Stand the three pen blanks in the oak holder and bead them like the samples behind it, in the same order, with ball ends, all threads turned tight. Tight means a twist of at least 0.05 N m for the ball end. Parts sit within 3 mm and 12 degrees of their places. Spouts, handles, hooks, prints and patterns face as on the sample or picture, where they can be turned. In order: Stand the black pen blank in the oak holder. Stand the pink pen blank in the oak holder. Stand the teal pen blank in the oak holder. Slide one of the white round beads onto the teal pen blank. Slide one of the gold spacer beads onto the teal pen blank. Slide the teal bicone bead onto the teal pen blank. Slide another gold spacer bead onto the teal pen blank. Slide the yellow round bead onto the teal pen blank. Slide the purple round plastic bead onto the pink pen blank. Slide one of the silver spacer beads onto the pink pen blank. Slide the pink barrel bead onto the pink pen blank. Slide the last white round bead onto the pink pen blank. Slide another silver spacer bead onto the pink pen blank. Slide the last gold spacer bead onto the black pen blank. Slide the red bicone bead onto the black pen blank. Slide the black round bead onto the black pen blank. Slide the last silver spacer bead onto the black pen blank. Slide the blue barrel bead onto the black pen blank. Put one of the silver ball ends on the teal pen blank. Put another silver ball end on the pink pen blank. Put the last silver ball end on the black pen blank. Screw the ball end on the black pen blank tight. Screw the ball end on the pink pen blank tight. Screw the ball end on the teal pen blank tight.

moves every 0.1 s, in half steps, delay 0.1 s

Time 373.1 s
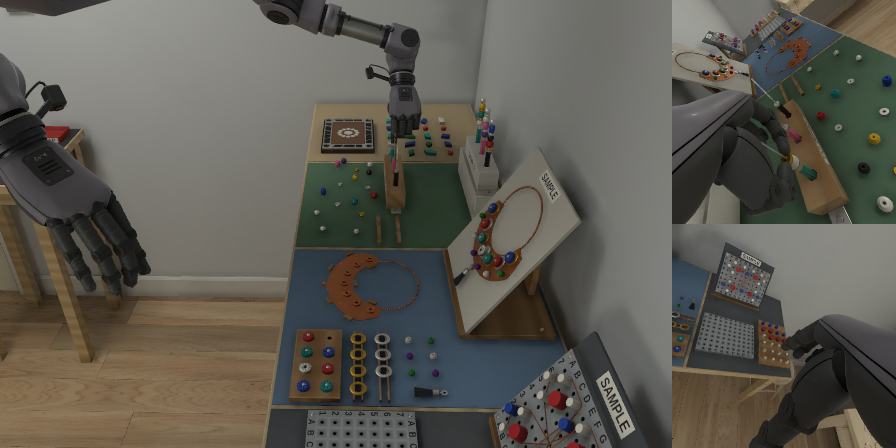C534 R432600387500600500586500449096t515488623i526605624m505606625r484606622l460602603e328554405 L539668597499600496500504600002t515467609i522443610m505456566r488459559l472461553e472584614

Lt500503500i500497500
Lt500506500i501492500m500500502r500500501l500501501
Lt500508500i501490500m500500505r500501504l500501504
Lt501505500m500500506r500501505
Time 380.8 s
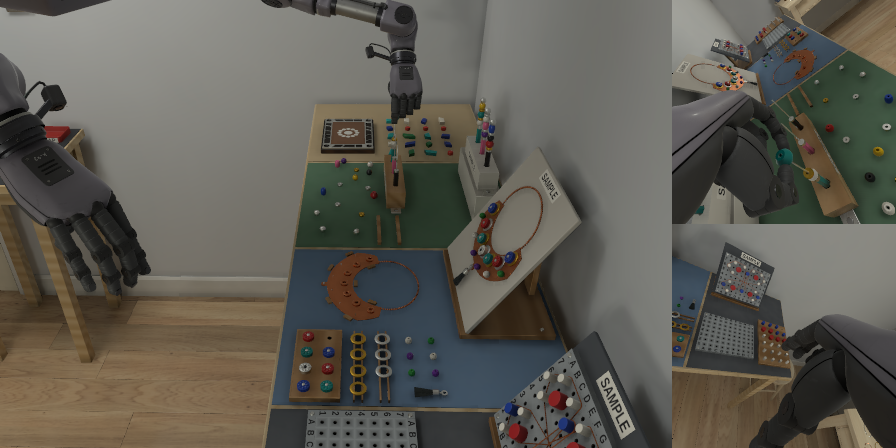C534 R432600387500600500586500449096t515488623i526605624m505606625r484606622l460602603e328554405 L539654597499600497500503600006t515470608i522441610m505456566r488459559l473461554e468577625

L500518500
L500522500
L500532500
L500540500
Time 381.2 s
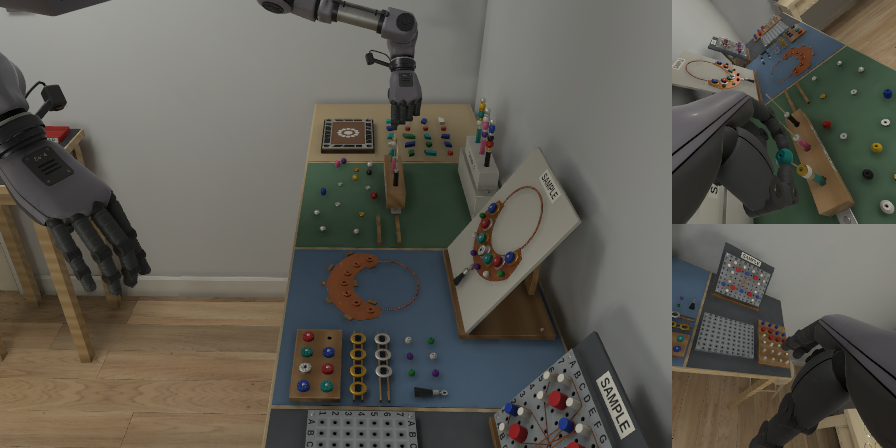C534 R432600387500600500586500449096t515488623i526605624m505606625r484606622l460602603e328554405 L539659597499600497500503600006t515470608i522441610m505456566r488459559l473461554e469580622

L500538500
L500526500
hold
L500502500
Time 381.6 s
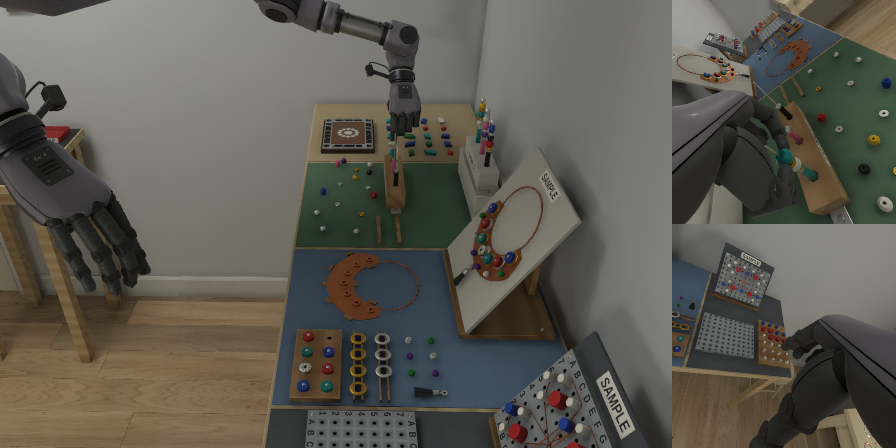C534 R432600387500600500586500449096t515488623i526605624m505606625r484606622l460602603e328554405 L539666597499600496500504600006t515470608i522441610m505456566r488459559l473461554e471584616

hold
hold
Lt501498499i500503498
Lt500499500i500501500
Lt500501500i500499500
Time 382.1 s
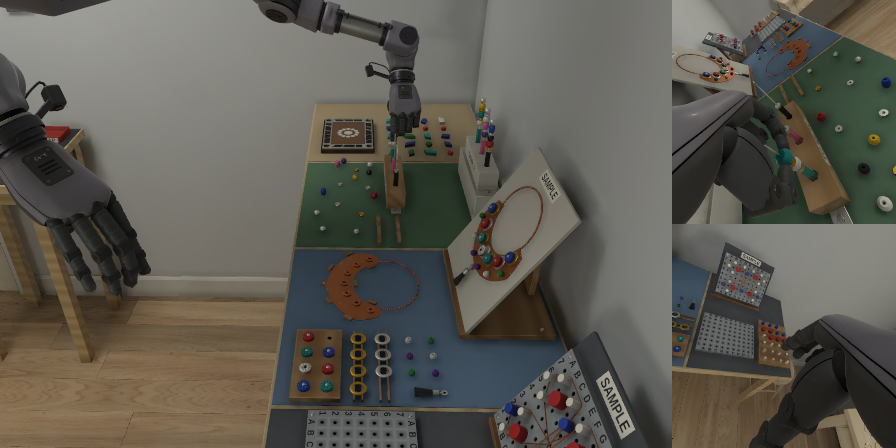C534 R432600387500600500586500449096t515488623i526605624m505606625r484606622l460602603e328554405 L539666597499600497500503600006t515470608i522441609m505456566r488459559l473461554e471584616

hold
Lt500501500i500499500
Lt500501500i500499500
Lt500503500i500497500
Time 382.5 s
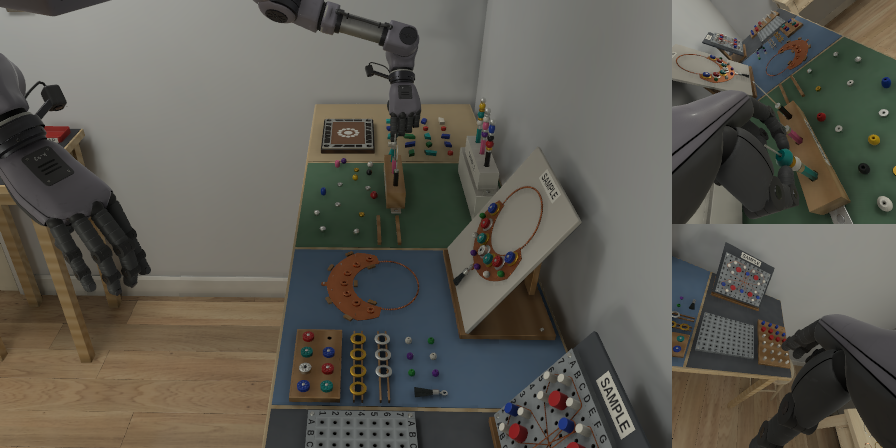C534 R432600387500600500586500449096t515488623i526605624m505606625r484606622l460602603e328554405 L539666597499600497500503600008t515471609i522440610m505456566r488459559l473461554e471584616

Lt500504500i500496500
Lt500503500i500495500m500500502r500500502l500500502
Lt501500500m500500505r500501504l500501503
Lm500500506r500501505l500501504
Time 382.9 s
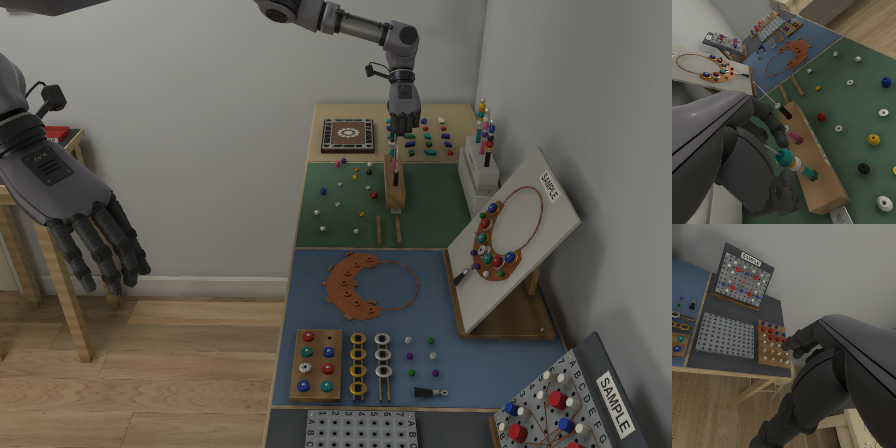C534 R432600387500600500586500449096t515488623i526605624m505606625r484606622l460602603e328554405 L539666597499600497500503600014t515475609i523435610m505456567r489459560l473461555e471584616

Lm500500505r500501504l500501503
Lt500499500r500500503l500500502
L500498500
L500496500m500500501l500500501
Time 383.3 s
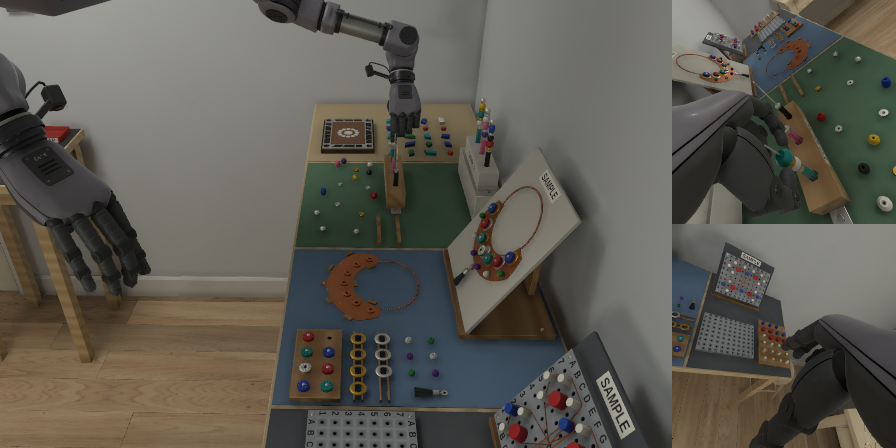C534 R432600387500600500586500449096t515488623i526605624m505606625r484606622l460602603e328554405 L539666597499600497500503600013t516474609i523434610m505457573r489460565l473462559e471584616

L500488500
L498478499
L486470488500502500500
L469470471500504500500
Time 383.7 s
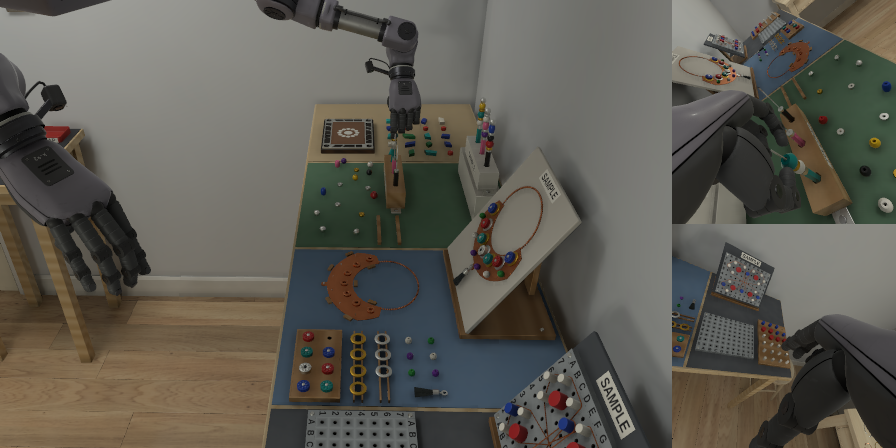C534 R432600387500600500586500449096t515488623i526605624m505606625r484606622l460602603e328554405 L539663596500600497500503600013t515473609i523434610m505457574r489460566l473462559e470583618

L453484447500508500500
L444500424499510502500
L443514413499512502500
L447524411499514502500
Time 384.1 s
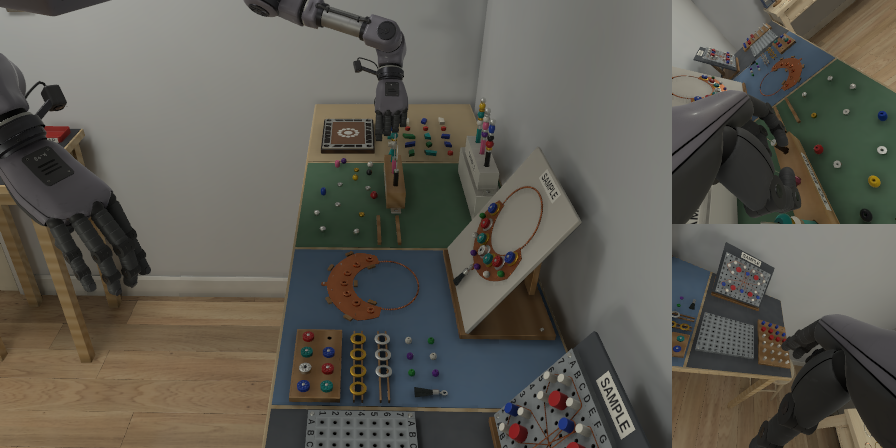C534 R432600387500600500586500449096t515488623i526605624m505606625r484606622l460602603e328554405 L528660584499600497507503600013t515473609i523434610m505457574r489460566l473462559e461582625

L451534409497514500500
L458542410498512499500
L466550413500508500500
L473556417
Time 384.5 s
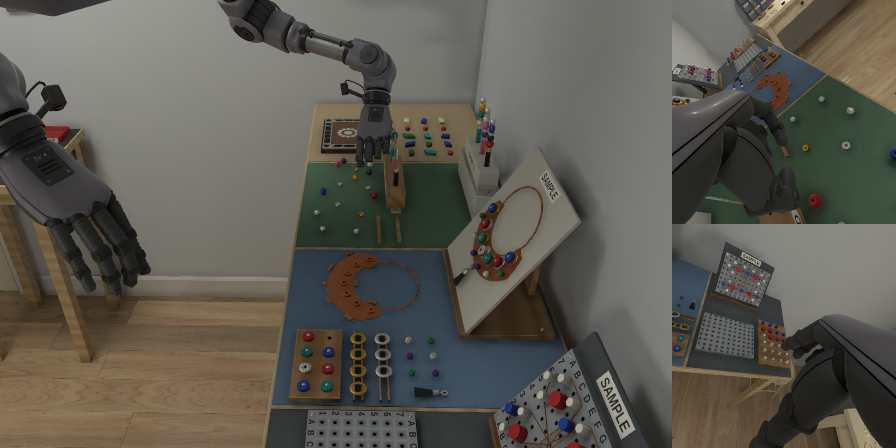C534 R432600387500600500586500449096t515488623i526605624m505606625r484606622l460602603e328554405 L518668564499600497516503599013t515473609i523434610m505457574r489460566l473462559e453594615

L484562432
L499560452
L510546472
L512528486
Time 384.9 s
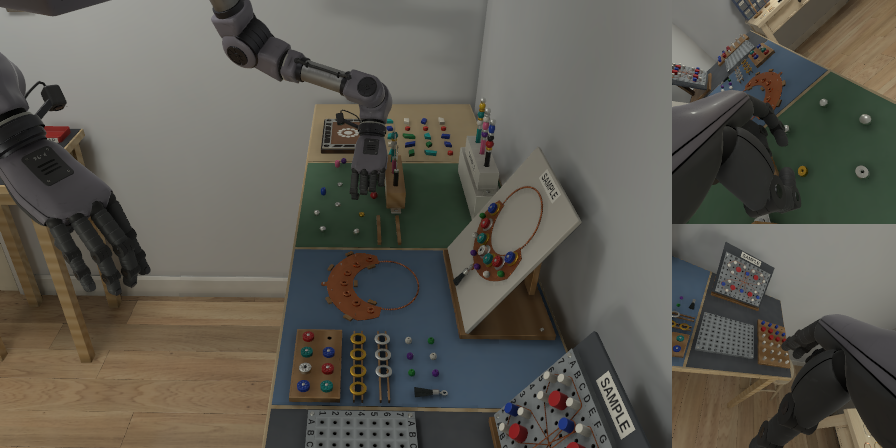C534 R432600387500600500586500449096t515488623i526605624m505606625r484606622l460602603e328554405 L515681551498600497517504599013t515473609i523434610m505457574r489460566l473462559e451603597

L507512498
hold
hold
hold
L500512500
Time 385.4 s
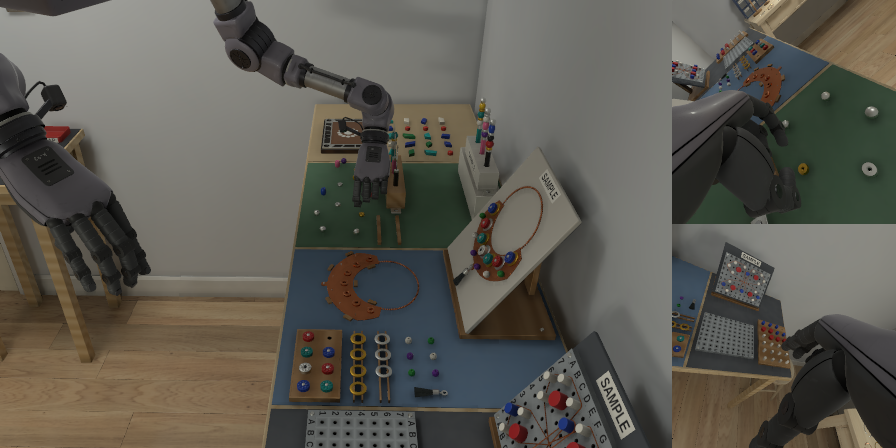C534 R432600387500600500586500449096t515488623i526605624m505606625r484606622l460602603e328554405 L516684550498600497517503599013t515473609i523434610m505457574r489460566l473462559e453604592

L500526500
L498536499
L500540500
L500532500
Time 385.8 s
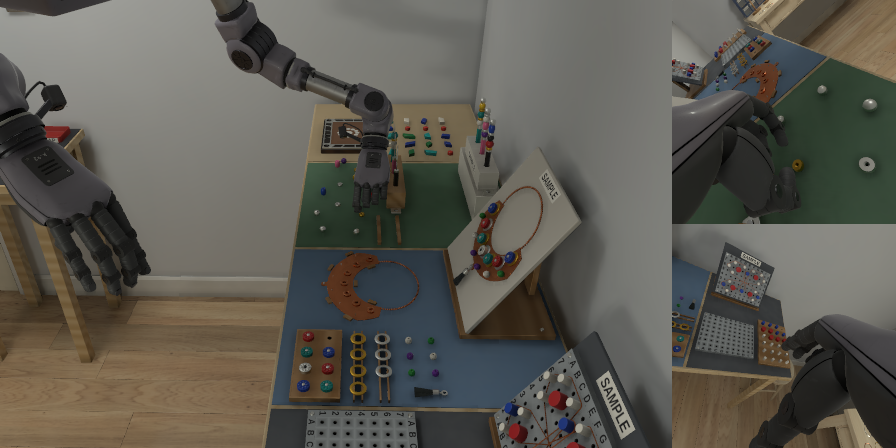C534 R432600387500600500586500449096t515488623i526605624m505606625r484606622l460602603e328554405 L516689550498600497517504599013t515473609i523434610m505457574r489460566l473462559e455604590

L500522500
hold
hold
L500500500
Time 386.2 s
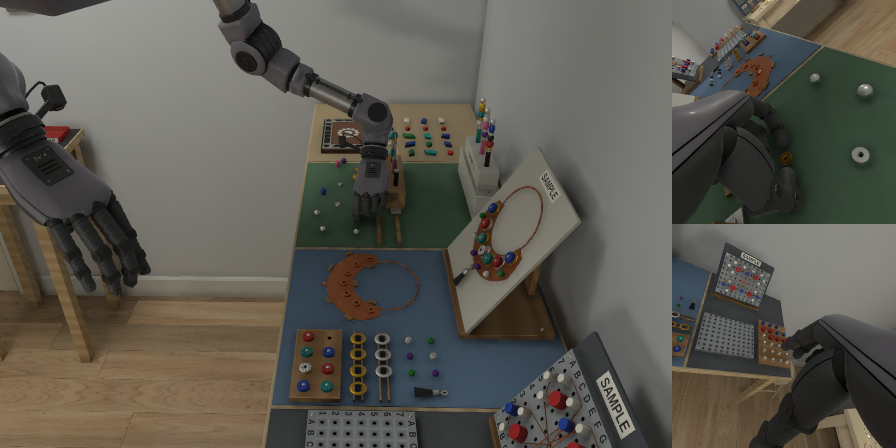C534 R432600387500600500586500449096t515488623i526605624m505606625r484606622l460602603e328554405 L516694550498600497517504599013t515473609i523434610m505457574r489460566l473462559e457604586

hold
Lt500499500i500502500
Lt500496500i499505500
Li499505500
Lt500496500i499506500
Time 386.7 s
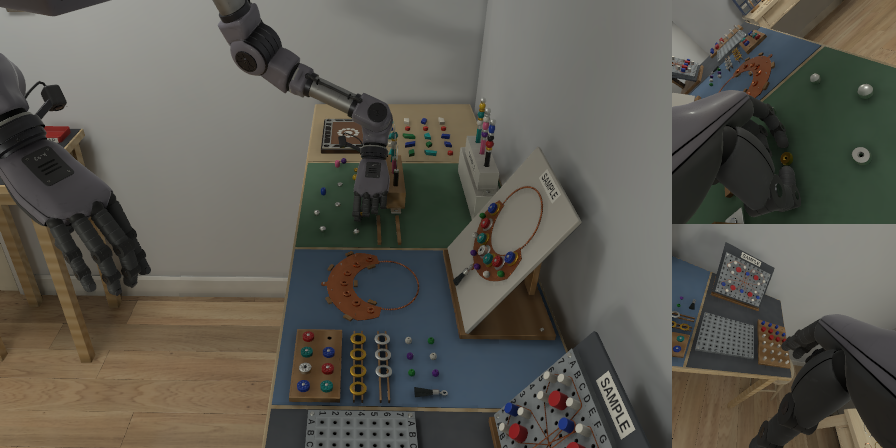C534 R432600387500600500586500449096t515488623i526605624m505606625r484606622l460602603e328554405 L516694550499600497517503599011t515472609i522436610m505457574r489460566l473462559e457604586

Li499506500
Lt500498500i499506500
Lt500498500i499506500
Lt500499500
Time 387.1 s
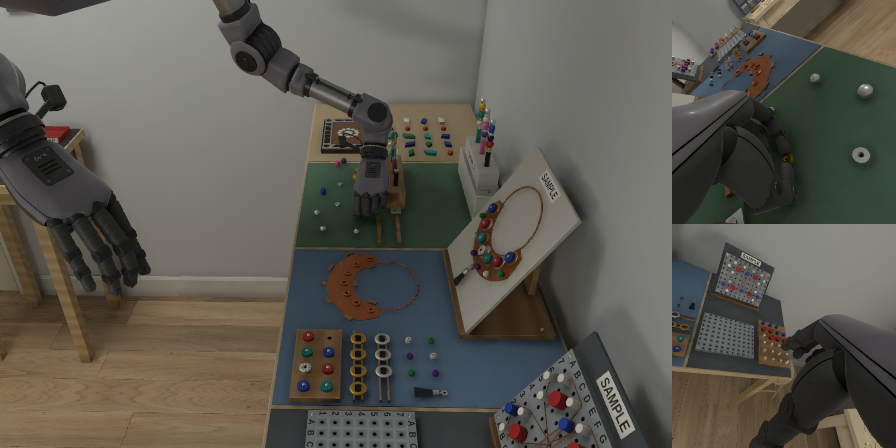C534 R432600387500600500586500449096t515488623i526605624m505606625r484606622l460602603e328554405 L516694550499600497517503599003t515468609i522444610m505457574r489460566l473462559e457604586

Lt500499499i500502498m500500499r500500499l500500499
Lt501497498i500502497m500500497r500500497l500500497
L500498500t501494498i500504498
L500486500m500500497r500500497
L500472503t501495499m500500497r500500497l500500498
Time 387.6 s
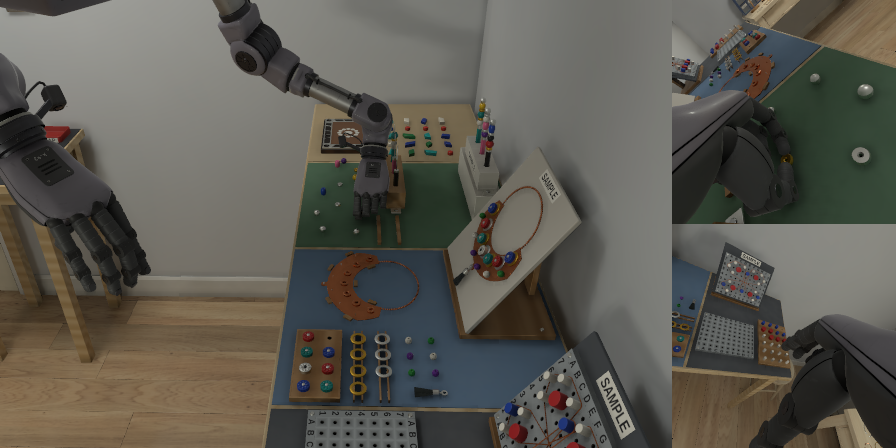C534 R432600387500600500586500449096t515488623i526605624m505606625r484606622l460602603e328554405 L516693550499600497517503599002t515468608i522445610m505457572r489460563l473462557e457604586

L496452507i500505497m500500497
L497432513500496500500m500500497r500499498l500499498
L500424531500492500500
L506420549500490500500
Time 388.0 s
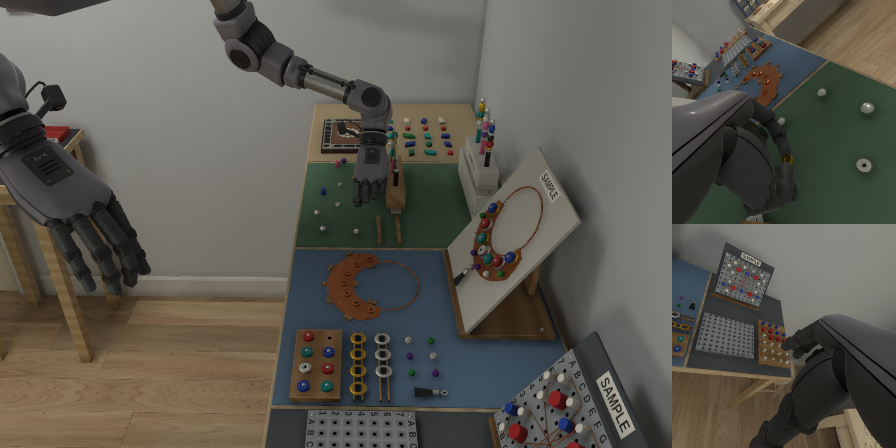C534 R432600387500600500586500449096t515488623i526605624m505606625r484606622l460602603e328554405 L516683551499600497516503599002t515468609i522445610m505456568r489460560l473462555e452604594

L514428561500490500500
L520438569499488502500
L525446576499488502500
L529450580500488500500
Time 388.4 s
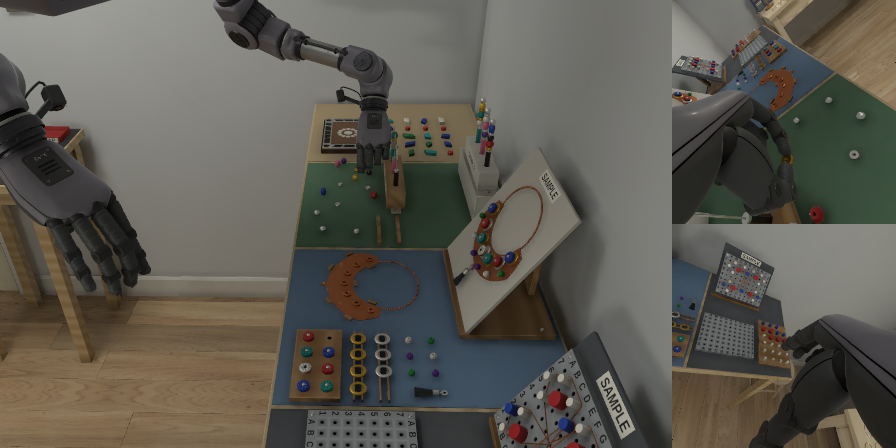C534 R432600387500600500586500449096t515488623i526605624m505606625r484606622l460602603e328554405 L518668564499600497508503600002t515468609i522445610m505456567r488459560l473461554e451595614

L534456581498490499500
L538462582497494500500
L544468581499496502500
L548472577
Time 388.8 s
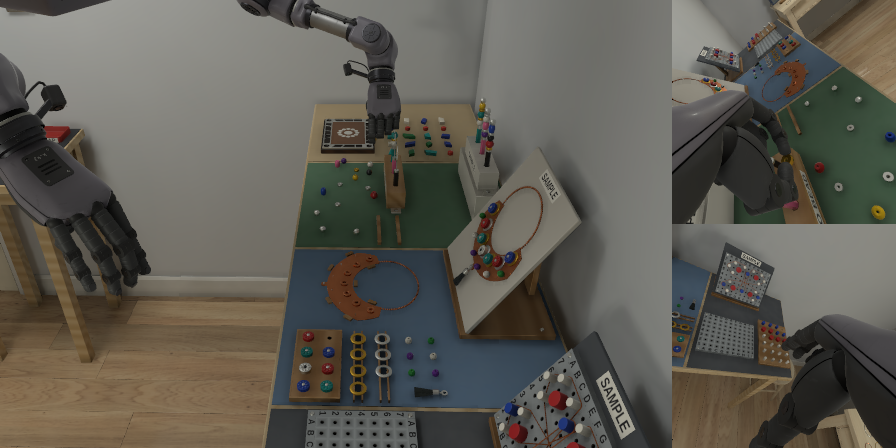C534 R432600387500600501586500449096t515488623i526605624m505606625r484606622l460602603e328554405 L525659579500600497501503600002t515468609i522445610m505456567r488459560l473461554e457581629

L546478563
L545484549
L534492528
L522498511
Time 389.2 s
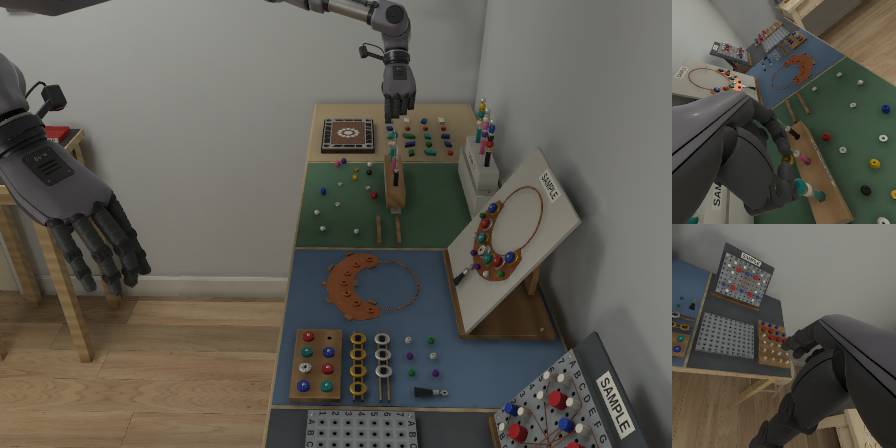C534 R432600387500600500586500449096t515488623i526605624m505606625r484606622l460602603e328554405 L536653595499600496500504600002t515468609i522445610m505456567r488459560l473461554e465575629

L512500502
hold
hold
L499500502501500498500
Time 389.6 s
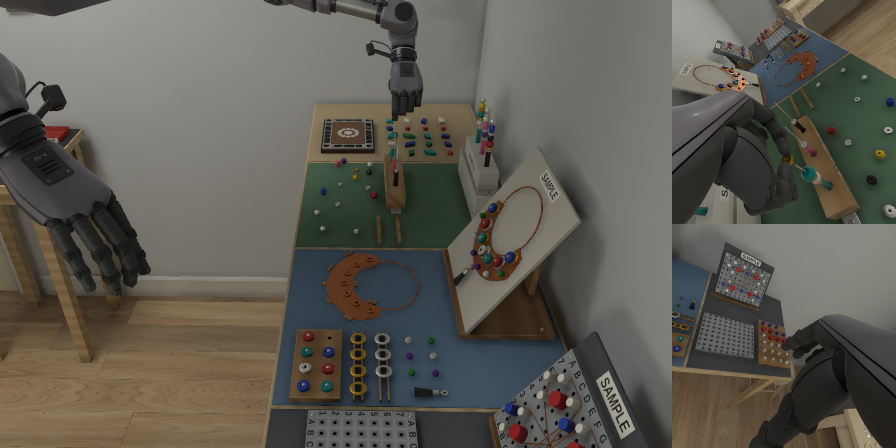C534 R432600387500600500586500449096t515488623i526605624m505606625r484606622l460602603e328554405 L539652597499600496500504600002t515468609i522445610m505456567r488459560l473461554e468576626

hold
L500500500
hold
hold
hold
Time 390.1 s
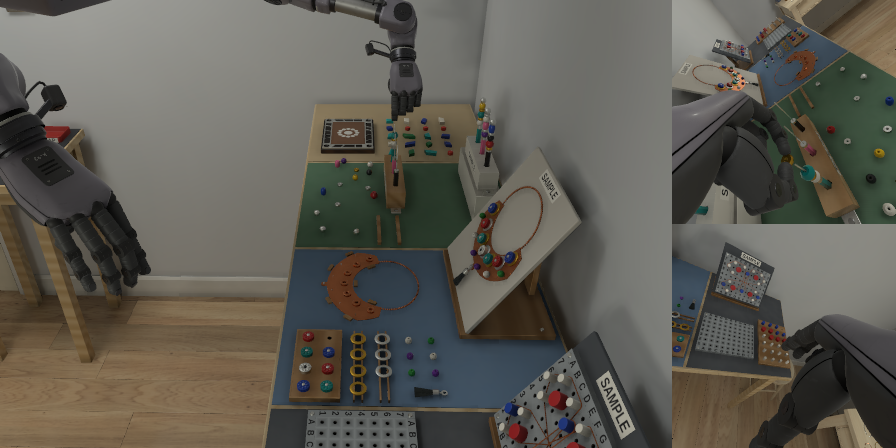C534 R432600387500600500586500449096t515488623i526605624m505606625r484606622l460602603e328554405 L539652597500600497500503600002t515468609i522445610m505456567r488459560l473461554e467576627

hold
L500500497
hold
L500500500
hold
L500502500
L500510500
L500514500
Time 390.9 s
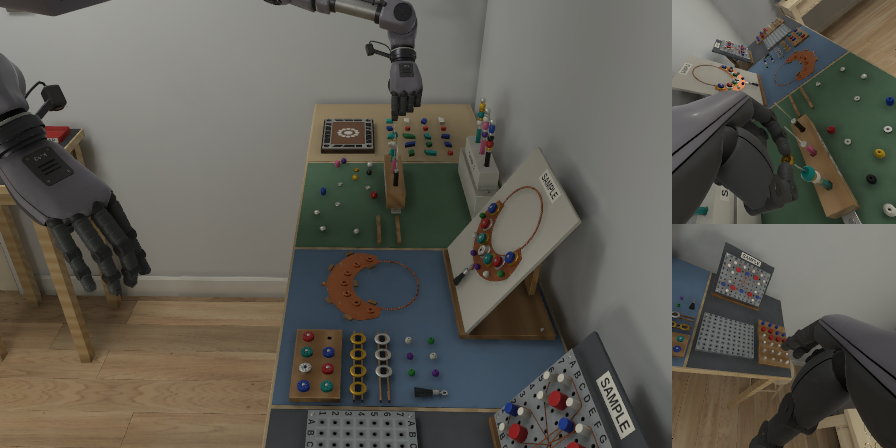C534 R432600387500600500586500449096t515488623i526605624m505606625r484606622l460602603e328554405 L539653597500600497500503600002t515468609i522445610m505456567r488459560l473461554e467576627

L500514500
L500514500
L498514499
L500516500
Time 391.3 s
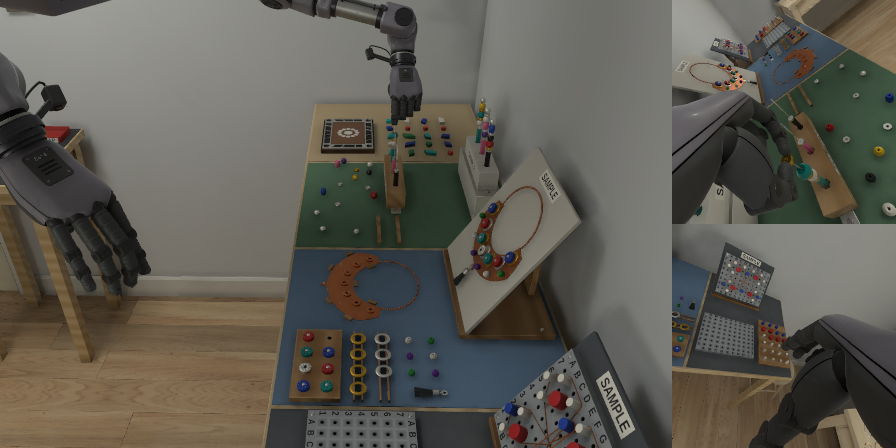C534 R432600387500600500586500449096t515488623i526605624m505606625r484606622l460602603e328554405 L539656596500600497500503600002t515468609i522445610m505456567r488459560l473461554e468578624

L500524500
L498526499
L500520500
L500512500
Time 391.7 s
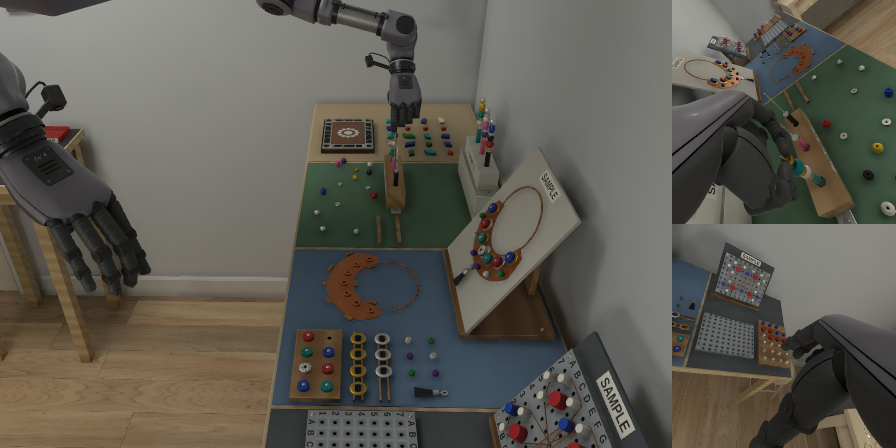C534 R432600387500600500586500449096t515488623i526605624m505606625r484606622l460602603e328554405 L539660596500600497500503600002t515468609i522445610m505456567r488459560l473461554e469581621

hold
hold
hold
hold
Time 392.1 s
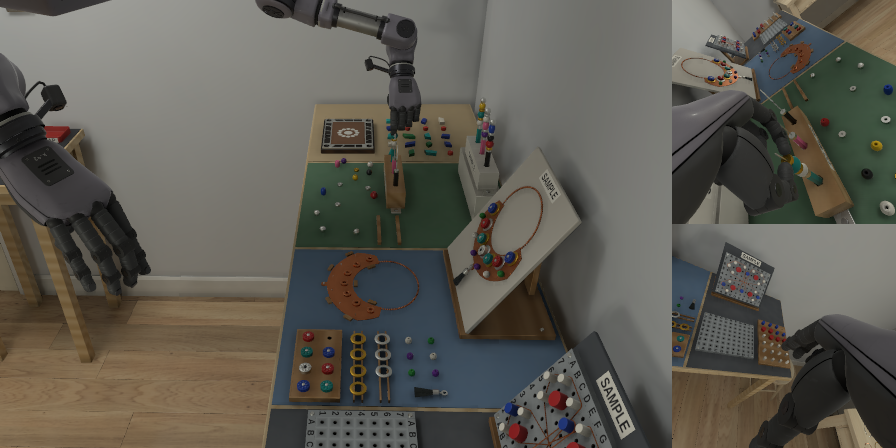C534 R432600387500600500586500449096t515488623i526605624m505606625r484606622l460602603e328554405 L539662596500600497500503600002t515468609i522445610m505456567r488459560l473461554e469582620

hold
L502500501
hold
L502500501
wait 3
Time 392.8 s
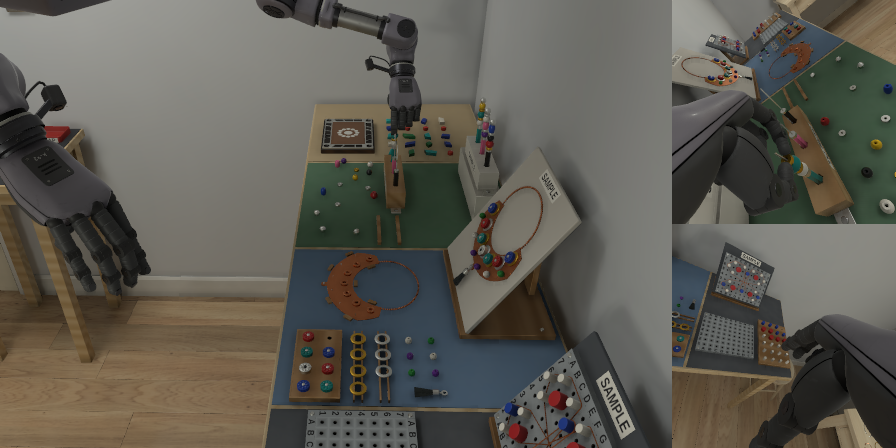C534 R432600387500600500586500449096t515488623i526605624m505606625r484606622l460602603e328554405 L539662597500600497500503600002t515468609i522445610m505456567r488459560l473461554e469582619

Lt500498499i500503499r500500499
Lt500499500i500501500r500500499
Lt500501500i500499500r500500501
Lr500500501
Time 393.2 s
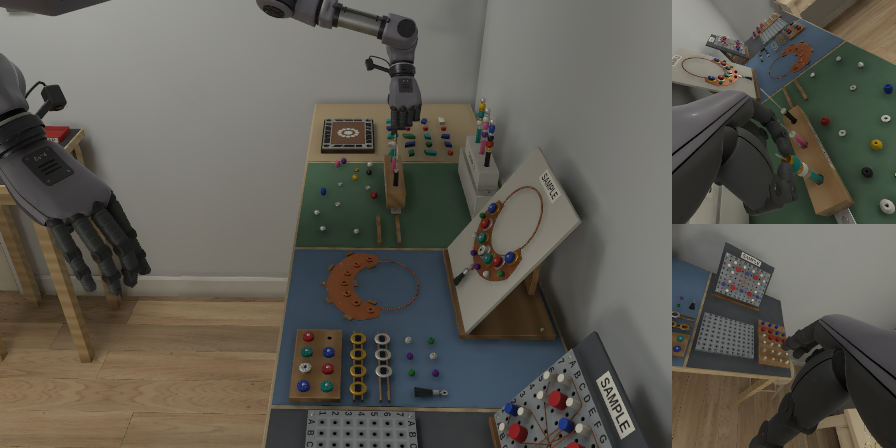C534 R432600387500600500586500449096t515488623i526605624m505606625r484606622l460602603e328554405 L539662597500600497500503600002t515468609i522445611m505456567r488459559l473461554e469582619

Lt500502500i500498500
hold
Lt500505500i500495500
Lt500507500i501491499m500500503r500501502l500501502
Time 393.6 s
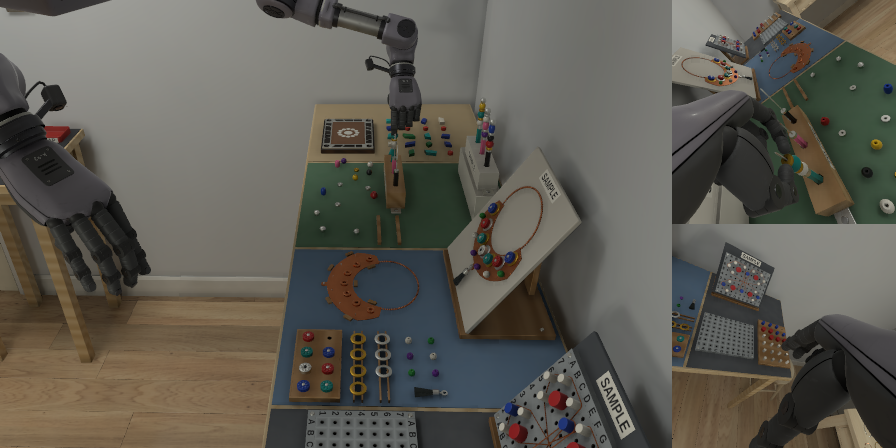C534 R432600387500600500586500449096t515488623i526605624m505606625r484606622l460602603e328554405 L539662597500600497500503600005t515470609i522443611m505456567r488459560l473461554e469582619

Lt501504499m500500505r500501504l500501504
Lt500501499m500500505r500501504
Lt500498500m500500504r500500503l500500503
Lt500498500r500500502
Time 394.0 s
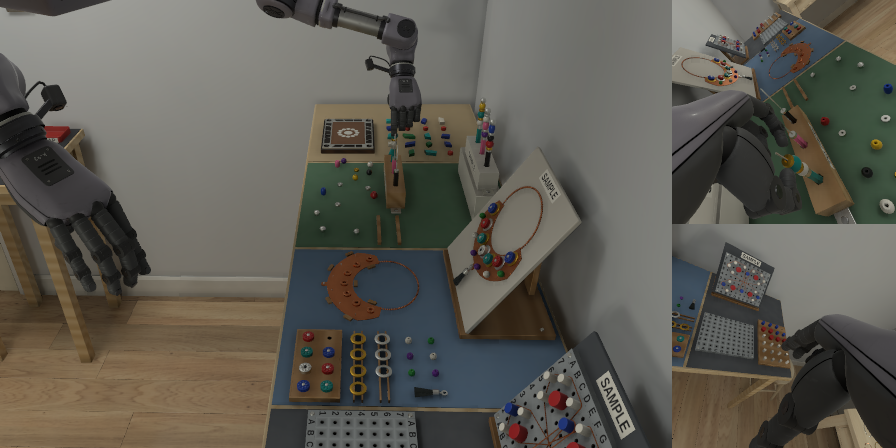C534 R432600387500600500586500449096t515488623i526605624m505606625r484606622l460602603e328554405 L539662597500600497500503600014t515474608i523434610m505457572r489460564l473462558e469582619

L500498500
Lm500500501r500500501
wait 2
L500494500
L500484500
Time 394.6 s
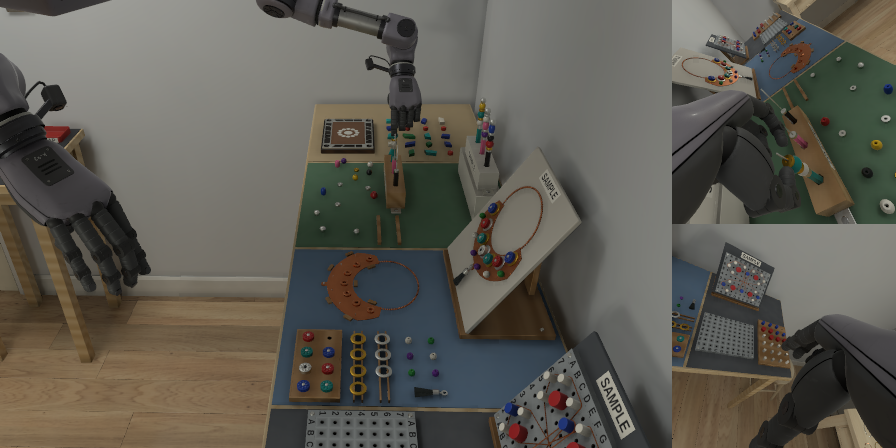C534 R432600387500600500586500449096t515488623i526605624m505606625r484606622l460602603e328554405 L539662597500600497500503600012t515473608i523434610m505457574r489460566l473462559e469582620

L493476502500496500500
L477476499500490500500
L460482498500482500500
L443496493499474502500
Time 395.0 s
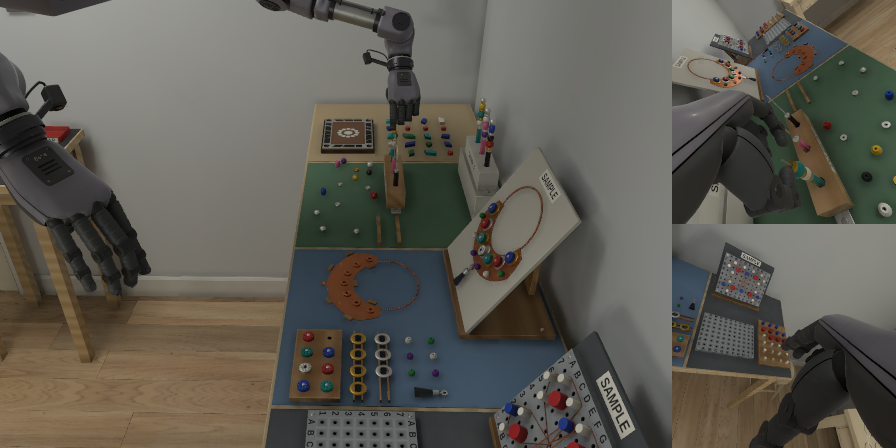C534 R432600387500600500586500449096t515488623i526605624m505606625r484606622l460602603e328554405 L537657597500600497496503600012t515473608i523434610m505457574r489460566l473462559e466578626

L435510490499468502500
L438524490497466500500
L447536492498464499500
L457546495500464500500
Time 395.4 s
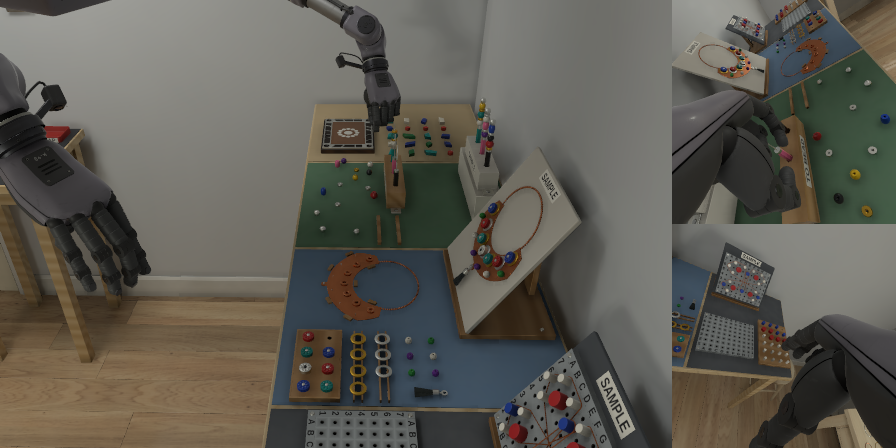C534 R432600387500600501586500449096t515488623i526605624m505606625r484606622l460602603e328554405 L524659595500600497474503597012t515473608i523434610m505457574r489460566l473462559e455568640

L464556496500466500500
L474562497498466499500
L480566499500468500500
L487566500501474498500
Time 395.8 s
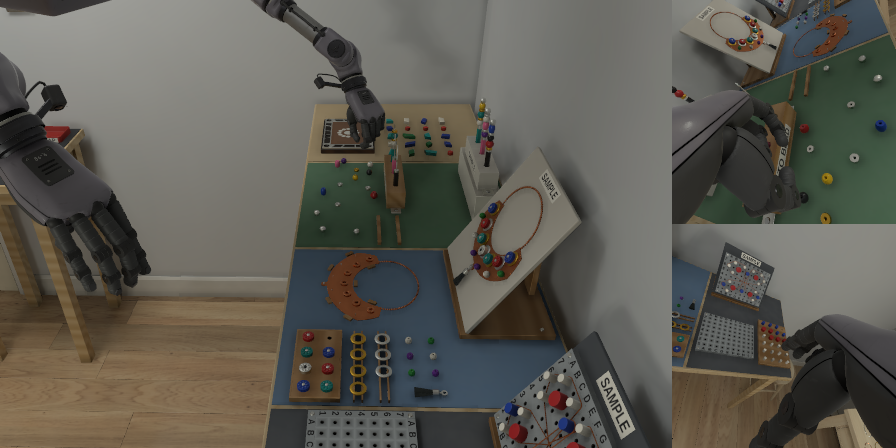C534 R432600387500600500586500449096t515488623i526605624m505606625r484606622l460602603e328554405 L516671594501600496449503586012t515473608i523434610m505457574r489460566l473462559e443576638

L496554499501480498500
L497538500500488500500
L499522502501494498500
hold
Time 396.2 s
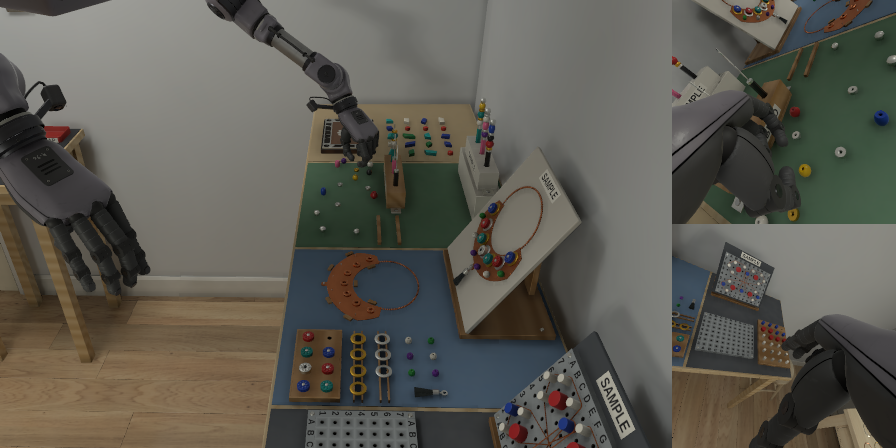C534 R432600387500600500586500449096t515488623i526605624m505606625r484606622l460602603e328554405 L514682594501600497437503577012t515473608i523434610m505457574r489460566l473462559e437586631

L500502500
L502500501500500500500
hold
hold
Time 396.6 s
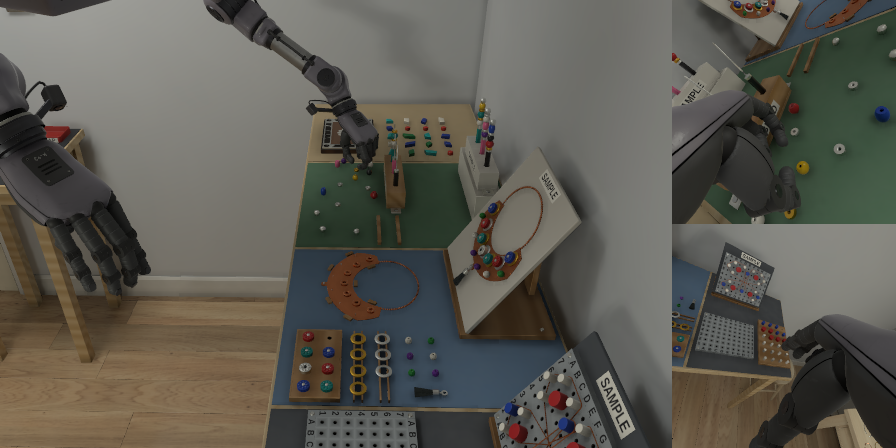C534 R432600387500600500586500449096t515488623i526605624m505606625r484606622l460602603e328554405 L514684594502600497436503577012t515473608i523434610m505457574r489460566l473462559e437587630

hold
L500512500
L501526498
L500536497
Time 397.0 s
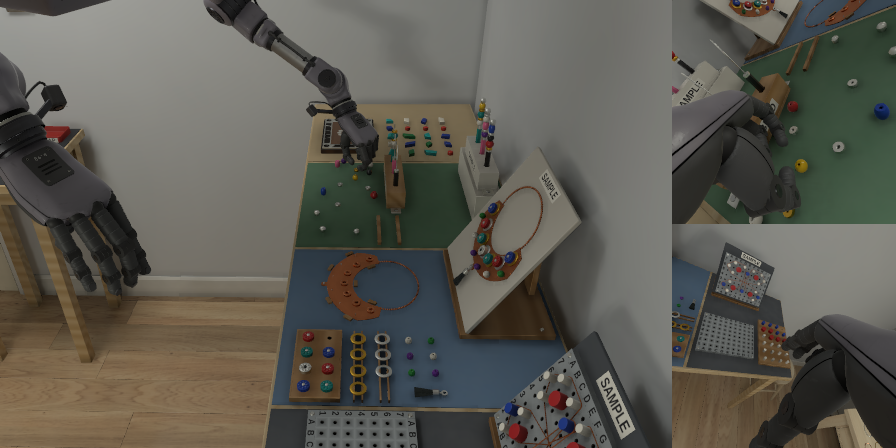C534 R432600387500600500586500449096t515488623i526605624m505606625r484606622l460602603e328554405 L514685594502600497436503577012t515473608i523434610m505457574r489460566l473462559e437588629

L500538500
L500532500
L500522500
L500510500
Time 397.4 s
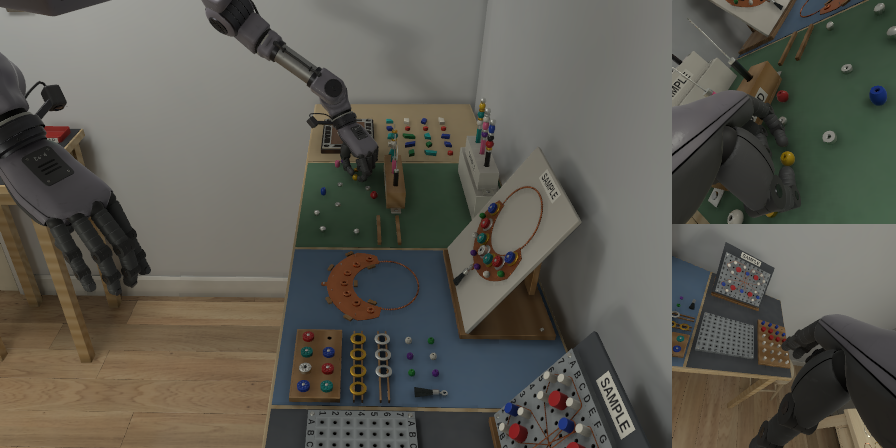C534 R432600387500600500586500449096t515488623i526605624m505606625r484606622l460602603e328554405 L515693594502600497436503577012t515473608i523434610m505457574r489460566l473462559e438593623

hold
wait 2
Lt500497500i500504500
Lt500496500i500505500
Lt500496500i500505500
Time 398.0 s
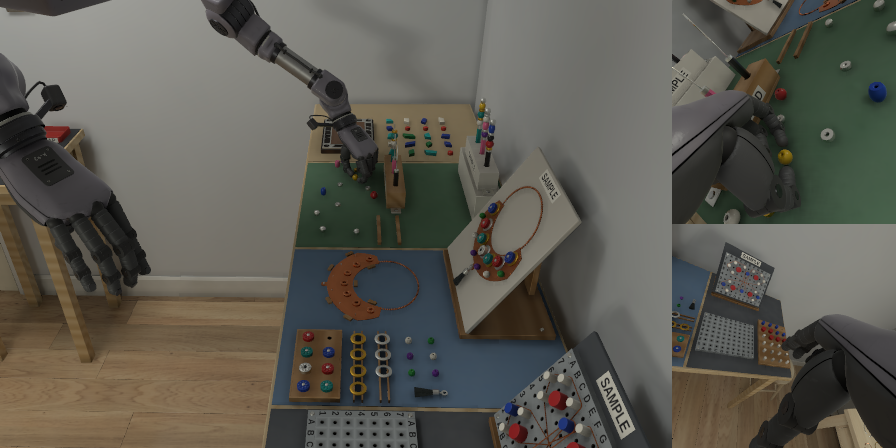C534 R432600387500600500586500449096t515488623i526605624m505606625r484606622l460602603e328554405 L514694594502600497436503577011t516472608i523435610m505457574r489460566l473462559e439593622

Lt500497500i500505500
Lt500498500i500505500
Lt500498500i500505500
Lt500500499i500501499
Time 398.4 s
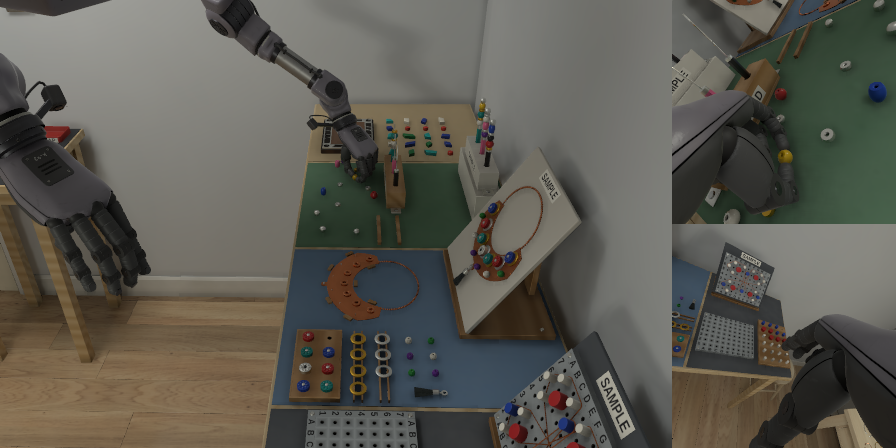C534 R432600387500600500586500449096t515488623i526605624m505606625r484606622l460602603e328554405 L514694594502600497436503577004t515468609i522441610m505457574r489460566l473462559e439593622

Lt501499498i500502498m500500497r500500497l500500498
L500492500t501498498
L500478500t501496499i500504499m500500497r500500497l500500497
L502456504500496500500m500500497r500500497
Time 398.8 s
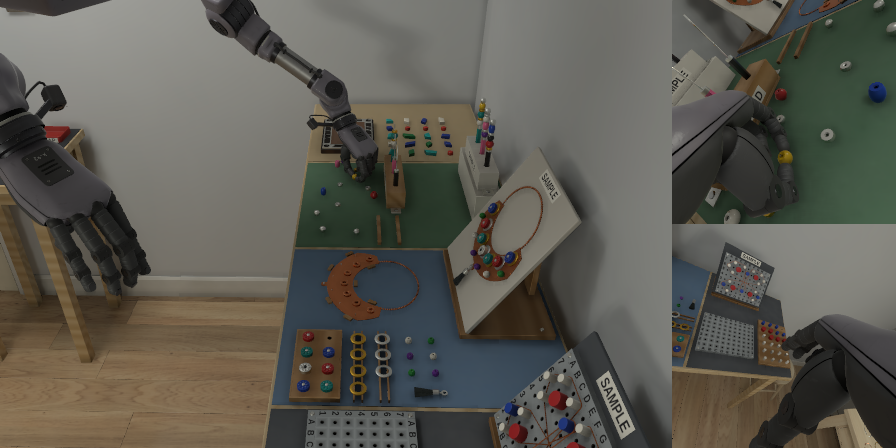C534 R432600387500600500586500449096t515488623i526605624m505606625r484606622l460602603e328554405 L514693594502600497436503577004t515469608i522442609m505457573r489460564l473462558e439593622

L505432507500488500500m500500497l500500498
L511416509500478500500m500500497r500499498l500499498
L518410510500470500500m500500497r500499498
L525412511500468500500m500499498
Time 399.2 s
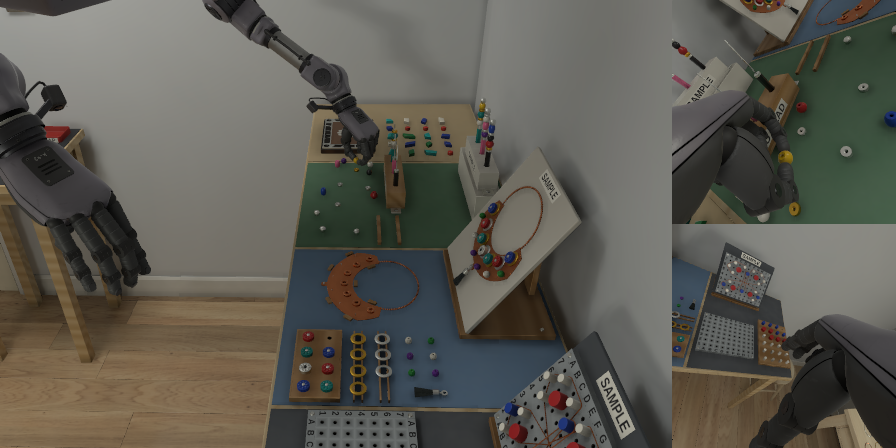C534 R432600387500600501586500449096t515488623i526605624m505606625r484606622l460602603e328554405 L516679595502600498429503570004t516468608i522443610m505457569r489460561l473462555e435585632

L535414511500466500500
L548422509498466499500
L560432506498468499500
L566448506500472500500
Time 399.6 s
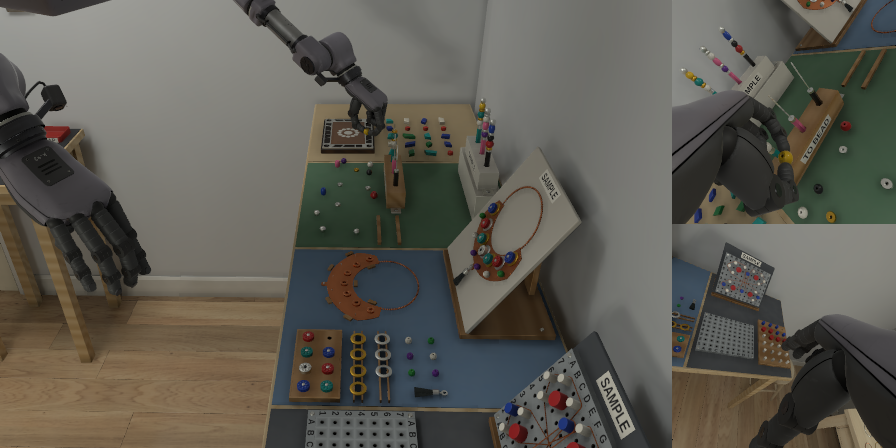C534 R432600387500600501586500449096t515488623i526605624m505606625r484606622l460602603e328554405 L523661598502600498414503551004t516468608i522443610m505456567r488459559l473461554e437573641

L566466503500478500500
L551484501500484500500
L537494500
L520498498501498498500
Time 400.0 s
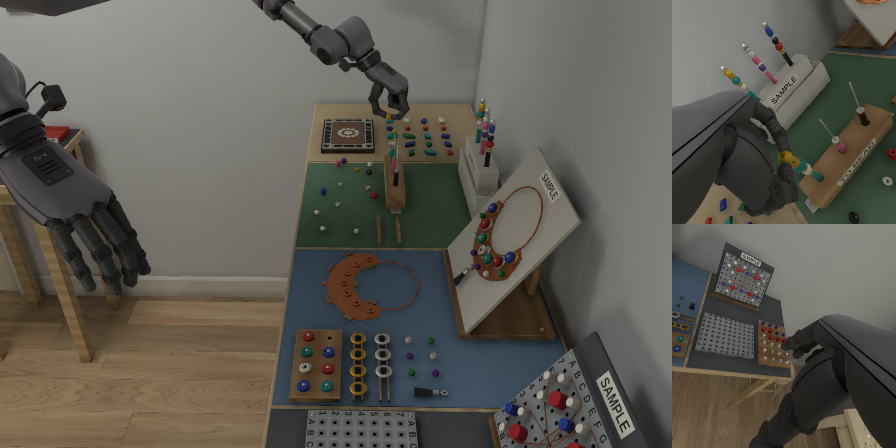C534 R432600387500600500586500449096t515488623i526605624m505606625r484606622l460602603e328554405 L536653598502600498406503535004t516468608i522443610m505456567r488459559l473461554e444573640

L508500499
hold
hold
hold
